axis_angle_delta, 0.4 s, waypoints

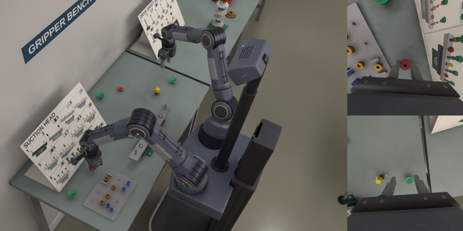R 481 -421 133, 0 -1 -100, -16 -99 1, 51. L 500 294 35, 0 0 -100, 91 -41 0, 28. Base. Camera -67 1016 1571, 19 -60 -77, -90 -43 12

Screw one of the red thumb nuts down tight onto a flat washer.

right position: 0.0 0.0 0.0
left position: -8.4 -10.3 8.1; rotation: 0.00 0.00 1.00 27.7; gripper: 0.0
base: 0.0 0.0 0.0
